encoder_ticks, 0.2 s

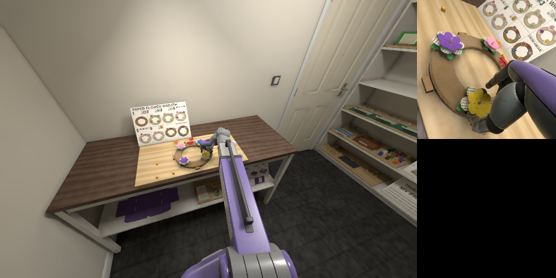R joints 18 93 74 29 -69 -50, 664 -103 73, -2 2 -100, 88 47 -1, 35, tips 14 10 122, 15 83 123, 6 36 86, -8 31 78, -18 32 70. Torso joints 593. Base. Camera 36 137 735, 72 -30 -62, -38 -92 0
2256,3108,74,2373,1258,1476,35,14,10,122,15,83,123,6,36,86,-8,31,78,-18,32,70,593,0,0,2048

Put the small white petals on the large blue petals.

2263,3125,80,2370,1243,1482,25,15,16,121,15,78,123,6,36,87,-8,31,78,-18,32,71,593,0,0,2048
